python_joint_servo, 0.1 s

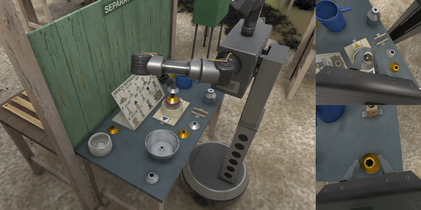R joints 19 77 -120 122 53 -28 -128, 211 -423 53, 56 11 -82, 19 -98 0, 56. L joints 95 28 -118 111 -40 21 -135, 400 88 232, -36 -45 -82, -78 62 0, 31. Torso joints 838. Base. Camera -134 1179 1194, 37 -62 -69, -86 -52 0
right.servo_j([0.335, 1.336, -2.100, 2.128, 0.930, -0.483, -2.228])
right.gripper.move(0.056)
left.servo_j([1.653, 0.497, -2.067, 1.929, -0.691, 0.364, -2.356])
left.gripper.move(0.031)
torso.move(0.838)
base.move(0.000, 0.000, 0.000)

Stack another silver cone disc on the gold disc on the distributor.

right.servo_j([0.316, 1.300, -2.092, 2.084, 0.946, -0.487, -2.223])
left.servo_j([1.610, 0.485, -2.082, 1.901, -0.678, 0.337, -2.387])
left.gripper.move(0.000)
